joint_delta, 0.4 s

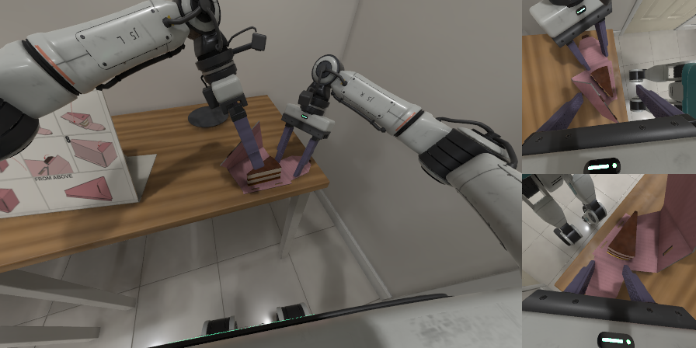R joints 74 31 -63 71 -84 103 -87, 503 -146 18, -26 34 -90, 80 60 0, 66. L joints 98 10 -83 67 -69 92 -22, 480 -36 120, -18 -27 -95, -97 -11 21, 128. Torso joints 236. Base. Head -9 49. Camera 146 -11 402, 65 -10 -75, -15 -99 0

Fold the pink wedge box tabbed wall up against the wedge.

R491501496500494491498501 L494482505440518528465500 B500500500 E501500
